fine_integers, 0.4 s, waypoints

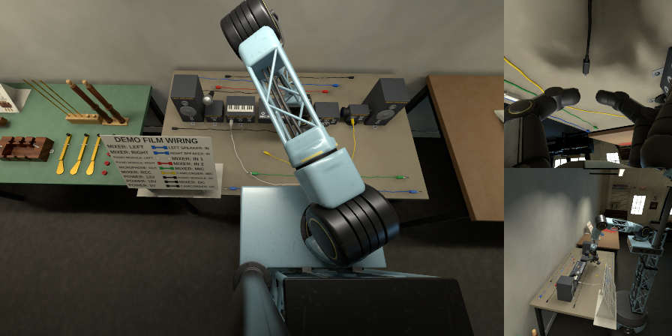R 548 -111 62, -14 -40 -90, 86 -50 8, 23, tips 0 -24 158, 30 125 157, 0 22 160, -30 122 160. Base. Head 0 69. Camera -4 204 1111, 36 0 -93, 0 -100 0
54818,-11142,6229,24483,13843,-4795,2258,0,-2384,15755,3034,12468,15678,0,2203,16002,-3034,12167,15970,0,0,0,3,12001

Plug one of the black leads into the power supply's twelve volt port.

55362,-10415,184,24857,13378,-4837,2273,0,-2443,15768,3034,12441,15702,0,2175,15995,-3034,12548,15606,3,0,-2,4,11980
